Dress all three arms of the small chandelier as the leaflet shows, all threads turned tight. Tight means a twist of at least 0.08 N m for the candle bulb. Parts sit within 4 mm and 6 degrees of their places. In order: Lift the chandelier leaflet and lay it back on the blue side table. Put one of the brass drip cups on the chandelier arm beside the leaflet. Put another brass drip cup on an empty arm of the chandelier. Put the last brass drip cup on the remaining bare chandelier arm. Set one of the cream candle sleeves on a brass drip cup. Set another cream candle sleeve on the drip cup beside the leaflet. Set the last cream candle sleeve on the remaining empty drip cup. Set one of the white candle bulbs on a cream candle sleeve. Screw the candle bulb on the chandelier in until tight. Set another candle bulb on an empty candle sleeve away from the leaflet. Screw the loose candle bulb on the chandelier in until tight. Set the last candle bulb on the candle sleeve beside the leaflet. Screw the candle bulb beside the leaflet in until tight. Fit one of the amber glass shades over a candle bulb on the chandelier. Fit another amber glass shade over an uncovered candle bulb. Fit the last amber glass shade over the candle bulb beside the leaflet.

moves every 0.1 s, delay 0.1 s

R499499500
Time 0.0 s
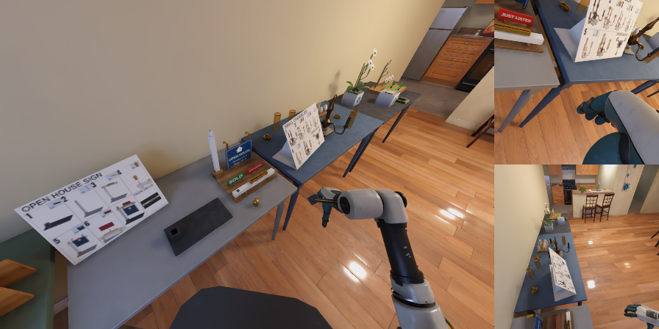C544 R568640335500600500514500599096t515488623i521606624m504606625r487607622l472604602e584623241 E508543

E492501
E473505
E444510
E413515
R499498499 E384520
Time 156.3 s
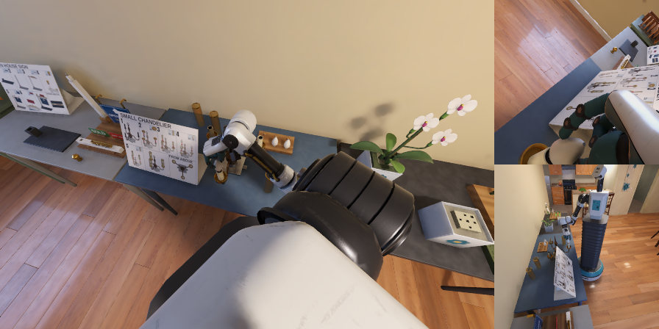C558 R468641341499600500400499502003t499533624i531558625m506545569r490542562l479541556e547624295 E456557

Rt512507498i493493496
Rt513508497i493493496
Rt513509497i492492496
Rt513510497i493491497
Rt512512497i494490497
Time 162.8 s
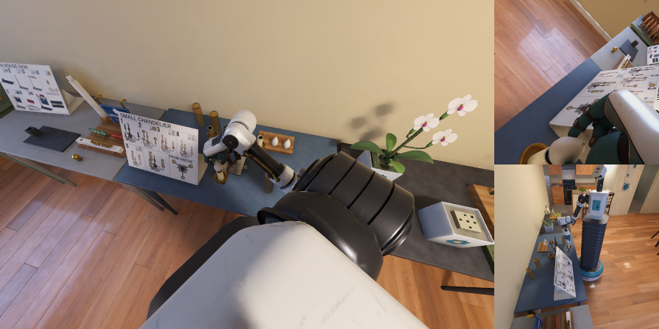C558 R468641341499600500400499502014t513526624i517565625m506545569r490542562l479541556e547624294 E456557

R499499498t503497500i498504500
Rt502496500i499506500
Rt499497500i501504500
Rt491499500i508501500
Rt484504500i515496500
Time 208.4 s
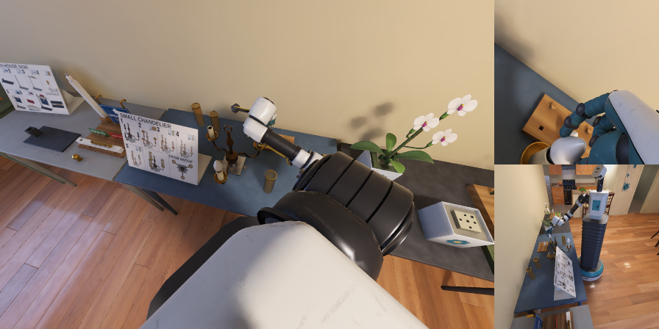C558 R515642387500600500528500596005t500532624i530560625m507545569r490541562l478540556e563611306 E456557

Rt513508498i492492496
Rt514509497i493491496
Rt514511497i493490496
Rt513512496i494489496
Rt511513496i495489496
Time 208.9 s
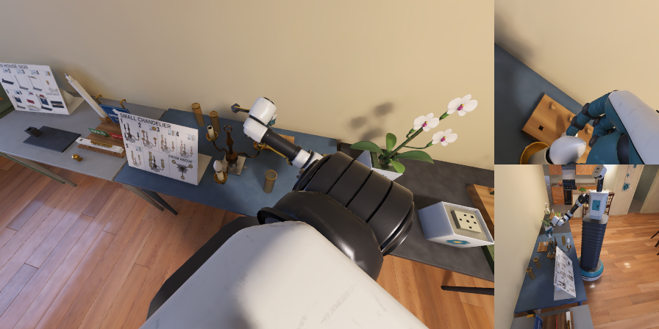C558 R515642387500600500528500596015t510526625i520566625m507545569r490541562l478540556e563611306 E456557

Rt509514496i498488497
Rt503499500i498502500
Rt502496500i499505500
Rt499496500
R498499500t492498500i506502500
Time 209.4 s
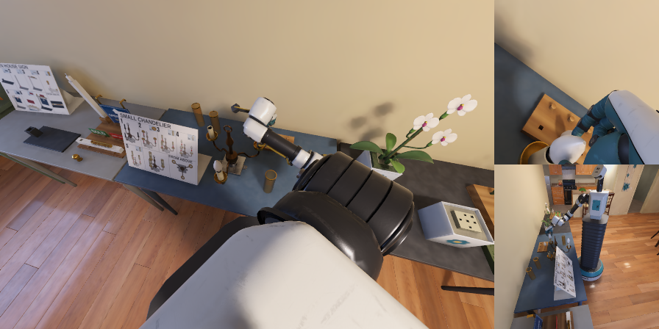C558 R515642387500600500528500596019t517523624i515569625m507545569r490541562l478540556e563611306 E456557

Rt485503500i514498500
Rt482507500i517493500
Rt488509500i512491500
Rt497510499i503491499
Rt506512499i495489498
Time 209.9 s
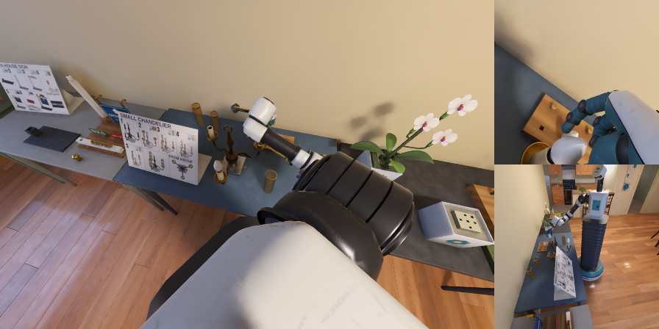C558 R515642387500600500528500596013t497527625i533565625m507545569r490541562l478540556e563611306 E456557

Rt510513499i493488497
Rt511508500i494491498
Ri494492497
Rt512507499i494492497
Rt512507498i493492496
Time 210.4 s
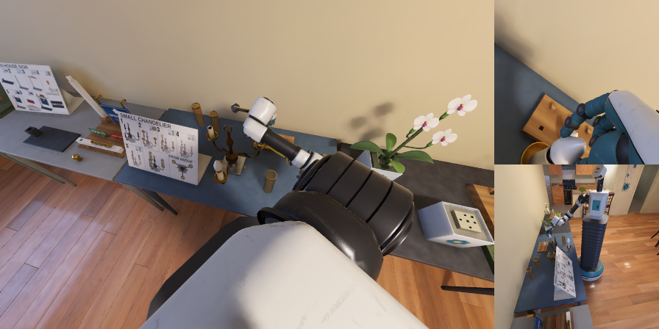C558 R515641387500600500528500596006t501531625i529561625m507545569r490541562l478540556e563611306 E456557

Rt513508497i492492496
Rt514509497i492492496
Rt513511497i493490497
Rt512513497i494489497
Rt510514496
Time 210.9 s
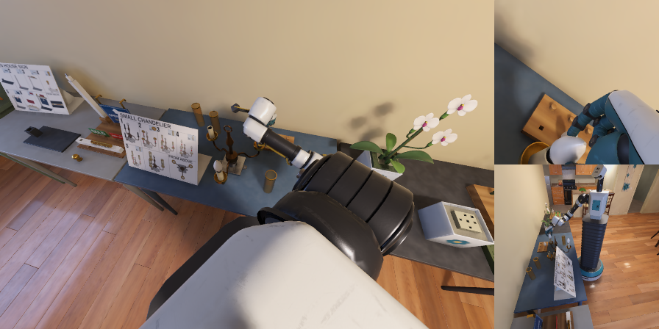C558 R515642387500600500528500596015t510526625i520566625m507545569r490541562l478540556e563611306 E456557

Rt504500499i497501500
Rt502497499i499504500
Rt501496500i500505500
Rt496497500i504503500
Rt488500500i511500500
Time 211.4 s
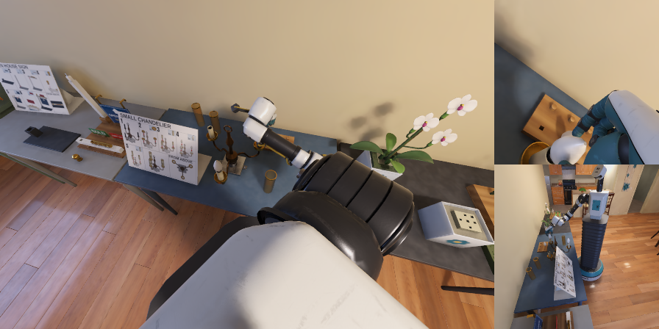C558 R515642387500600500528500596021t517522624i515571626m507545569r490541562l478540556e563611306 E456557

Rt482506500i516494500
Rt484509500i515492500
R499499499t493510500i507491499
Rt503511499i498490498
Rt509512499i492488497
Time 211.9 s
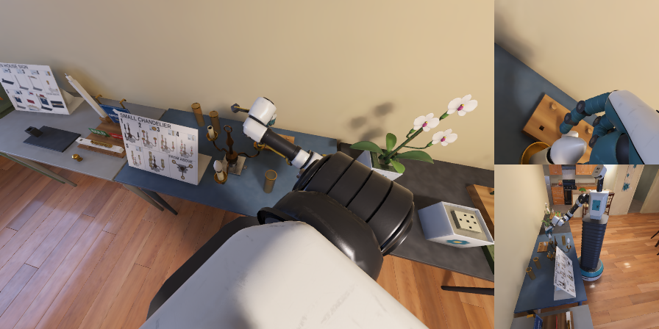C558 R515642387500600500528500596008t497531624i533562625m507545569r490541562l478540556e563611306 E456557

Rt511508500
Rt511507500
Rt511507499i494492497
Rt512507499i493492497
Rt513508498i492492496
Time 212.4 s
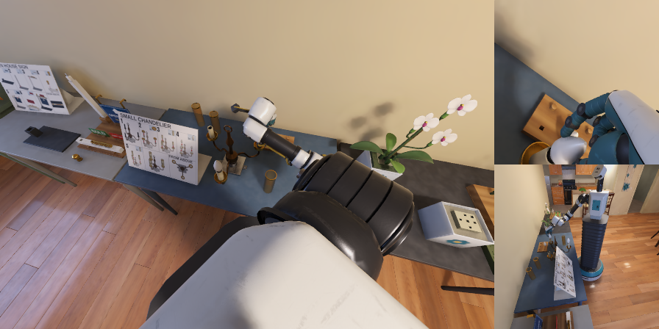C558 R515642387500600500528500596007t501531624i529561625m507545569r490541562l478540556e563611306 E456557

Rt514509497i492492496
Rt515510497i492491496
Rt515511497i493490497
Rt514512497
Rt510512497i498489497
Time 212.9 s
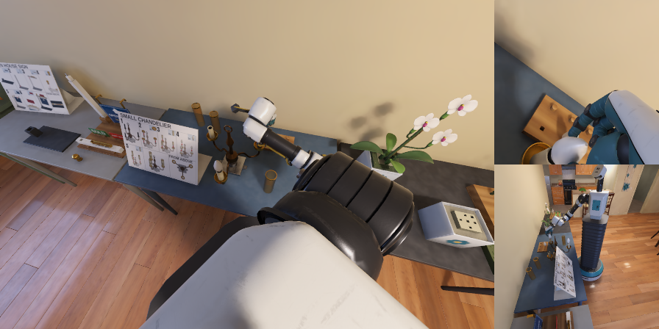C558 R515642387500600500528500596013t507527624i519565625m507545569r490541562l478540556e563611306 E456557

Rt508507498i499494498
Rt508499500i499502500
Rt508494500i499506500
Ri499505500
Rt501497500
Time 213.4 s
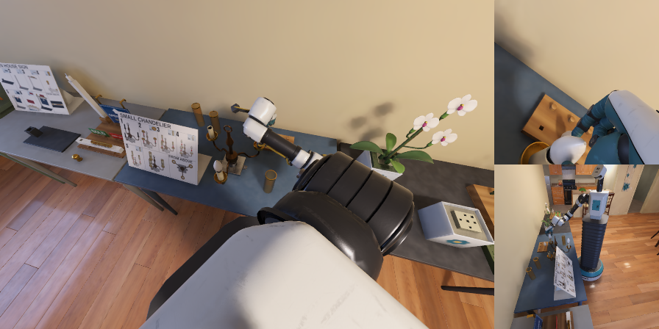C558 R515642387500600500528500596020t516523624i515570625m507545569r490541562l478540556e563611306 E456557

Ri500501500
Rt499500500
hold
Rm500500502r500500502l500500501
Ri500501500r500499503l501498503
Rt499498500i500503500m499500502r500499503
R499493499t499496501i500505500m499500502l500500502
R499485499t499496501l500500501
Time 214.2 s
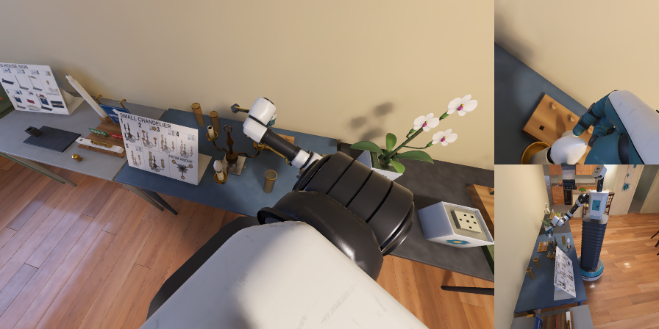C558 R515642387500600500528500596024t516520624i515573625m506545571r490540565l479539559e563611306 E456557

R499474501m500499501
R500462502500499500500t500499500
R501461513500493500500m500499501
R502469529500484500500
R505487538500478500500
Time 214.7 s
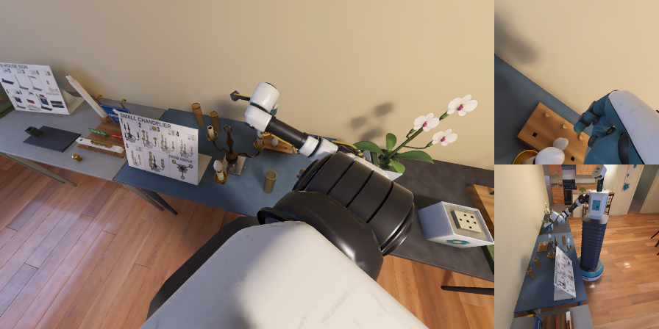C558 R515628389500600500524500597029t515516625i515577625m506544573r490540566l479539560e569600314 E456557

R511507537500476500500
R516524528500477500500
R518536517501480500500
R520543509501483500500
R521546505500485501500
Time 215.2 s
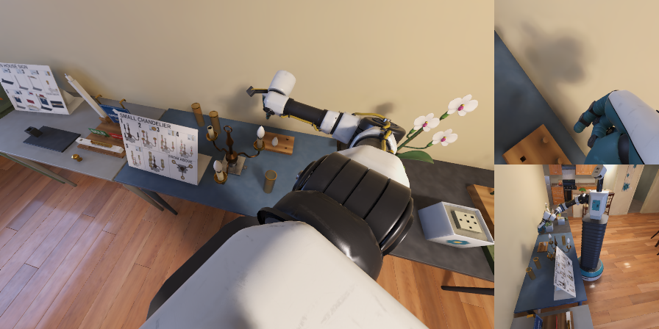C558 R523636406501600500481500598029t515516624i515577625m506544574r490540566l479539560e579584318 E456557

R521547502500487501500
R521547501501488500500
R520545500501489500500
R517541499501490500500
R514534498501491500500
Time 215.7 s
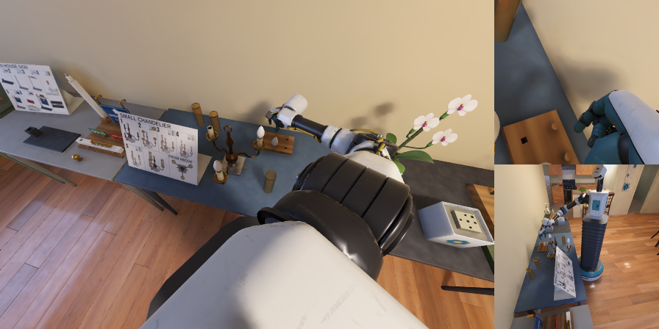C558 R534661407500600500459500591029t515516624i515577625m506544574r490540566l479539560e576594313 E456557

R510526498500494500500
R505513499500497500500
R502504498
hold
hold
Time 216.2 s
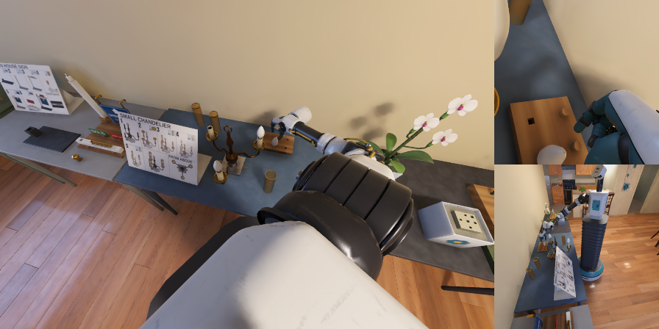C558 R538671407499600500452500588029t515516624i515577625m506544574r490540566l479539560e573598312 E456557

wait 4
R500497499
hold
R499498499
hold
R499500499
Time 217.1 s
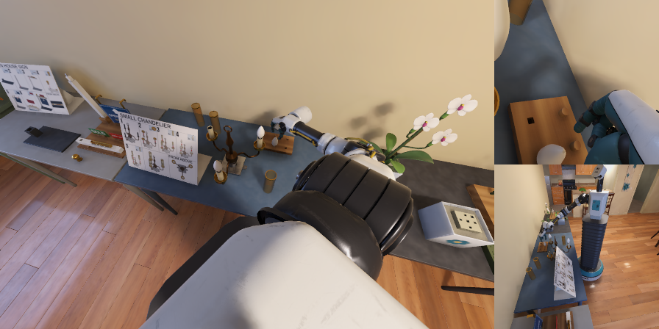C558 R538671407500600500452500588029t515516624i515577625m506544574r490540566l479539560e573598312 E456557

R499506500
R499513500
R499520500
R499523500
R499520499
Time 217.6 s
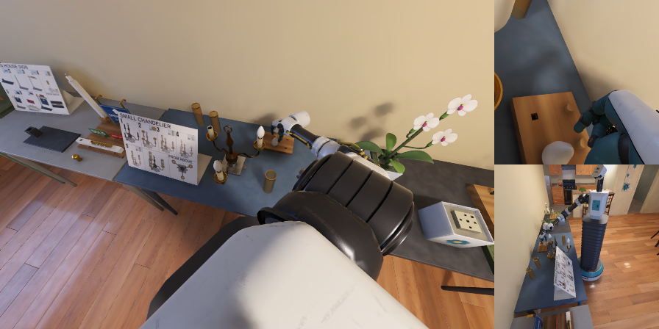C558 R538678407499600500452500588029t515516624i515577625m506544574r490540566l479539560e569602312 E456557

R499513499
hold
hold
R500498498500500499500
hold
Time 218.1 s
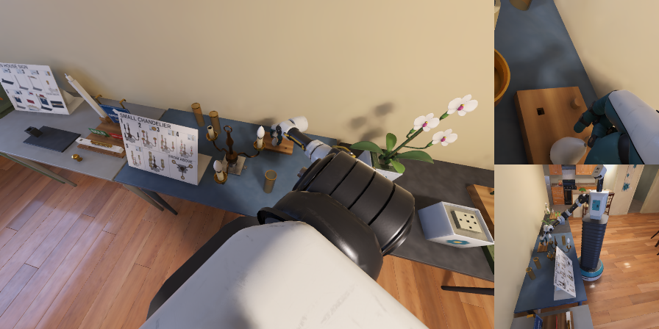C558 R538683407500600500452500588029t515516624i515577625m506544574r490540566l479539560e564606312 E456557

hold
R499498499t500505500i500495500
hold
Rt500505500i500495500
Rt500504500i500495500
Rt500504500
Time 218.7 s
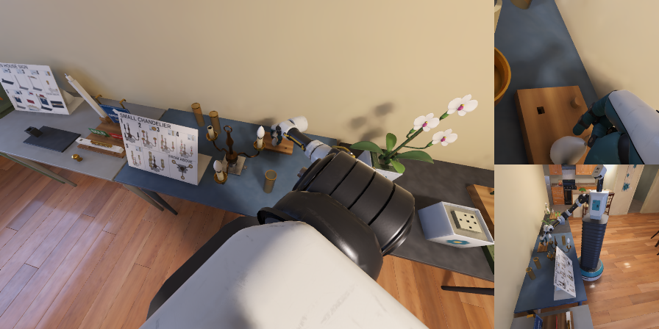C558 R538683407500600500452500588022t515521625i515573625m506544574r490540566l479539560e563606312 E456557

Rt500504500i500496500
Rt500505500i500495500
Rt500500499
Rt500504499i500497499
Rt501509498i501493498m500500498r500500498l500501498
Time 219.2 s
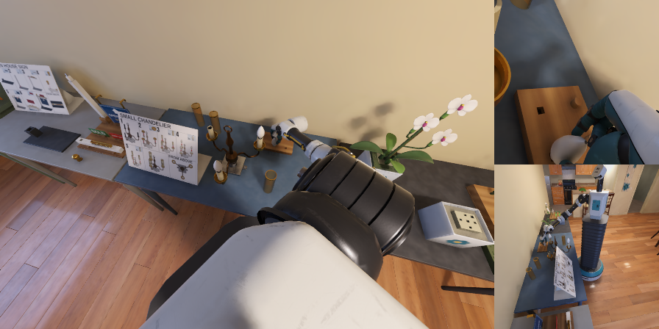C558 R538683407500600500452500588017t515524625i515569626m506544574r490540566l479539560e563606312 E456557

Rt501513497i501490497m500500497r500500497l501500497
Rm500500497r500500497l501501497
R499497499i501489498m500500497r500500497l501501497
R499491499m500500497r500500497
R498483499m500500497r500500497l500500498
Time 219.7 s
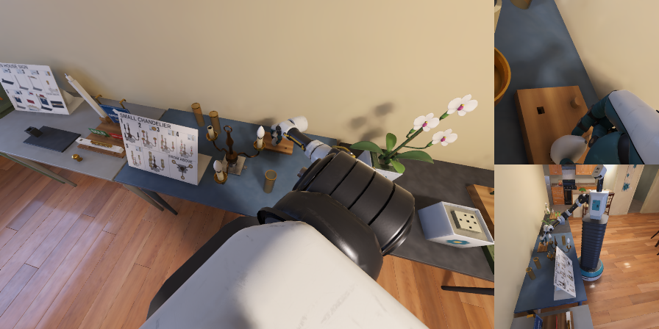C558 R538683407500600500452500588014t515526624i515568625m506544570r490540562l479540555e564605312 E456557

R495473500
R489465502m500500497r500501497l500500498
R476463506
R464464509m500500497r500501498l500501498
R457465512
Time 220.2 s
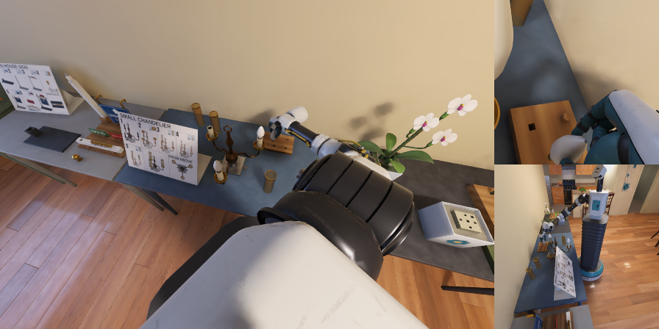C558 R533670409500600500452500588014t515526624i515568626m506544565r490541558l479540553e569601314 E456557

R455466512i502489497m500501498r499501498
R454467510
R455469508
R453470505
R452472501
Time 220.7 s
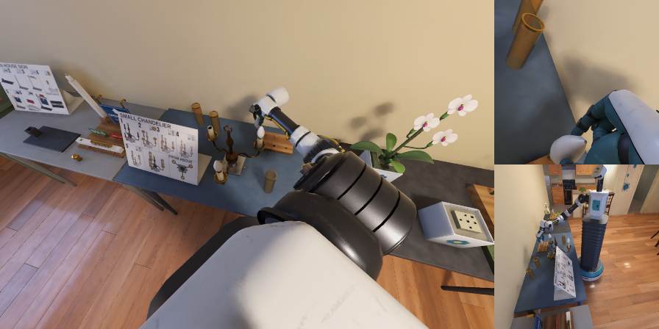C558 R510652415500600500452500588015t515526624i516568625m506545563r490542556l478541552e553605320 E456557

R451475497
R449477494
R449479490
R450481488
R449483485
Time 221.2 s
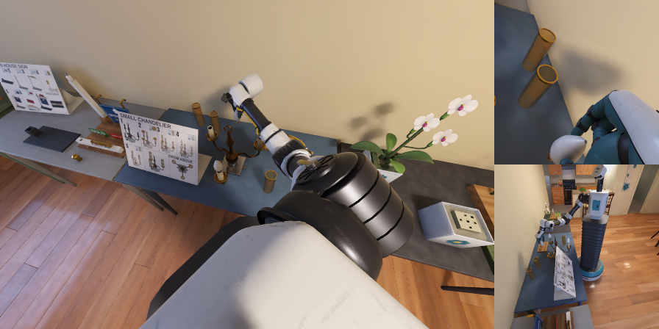C558 R484640414500600500452500588015t515526624i516568625m506545563r490542556l478541552e530609322 E456557

R450485484
R451487482
R456489482
R466492485
R478494490
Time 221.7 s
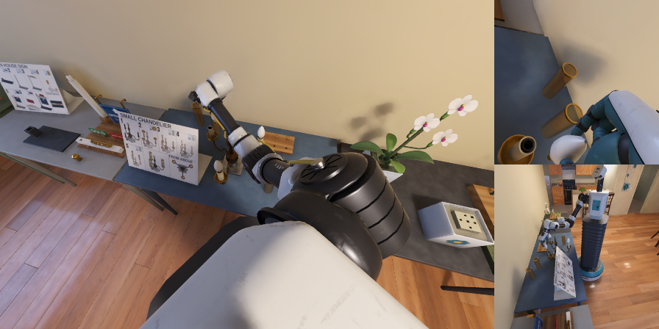C558 R457633406500600500452500588015t515526624i516568625m506545563r490542556l478541552e504609318 E456557

R489496495
hold
R500498498
hold
R500500498
